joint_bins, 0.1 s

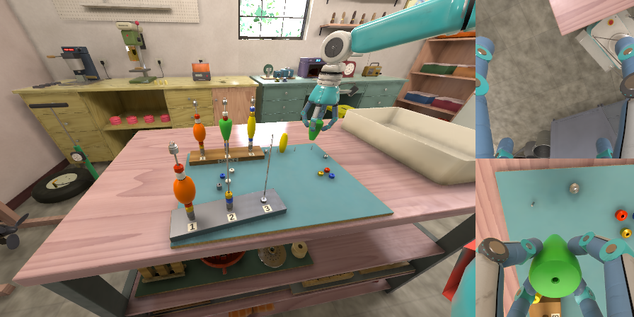R joints 45 79 -58 83 88 -74 -96, 440 -530 128, -1 0 -100, -34 94 0, 35, tips 0 -24 123, 25 0 123, 0 25 123, -25 0 123. L joints 89 60 -59 91 -78 107 -37, 476 258 403, 0 0 -100, 0 -100 0, 126, tips 0 73 123, 73 0 123, 0 -73 123, -73 0 123. Torso joints 585. Base. Head -32 34. Camera 151 -46 338, 70 -43 -57, -52 -85 0

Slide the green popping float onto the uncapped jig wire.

131 129 128 143 126 125 143 42 128 128 128 128 128 128 128 128 128 128 128 128 126 128 128 129 127 126 128 255 128 128 128 128 128 128 128 128 128 128 128 128 132 128 128 128 128 128
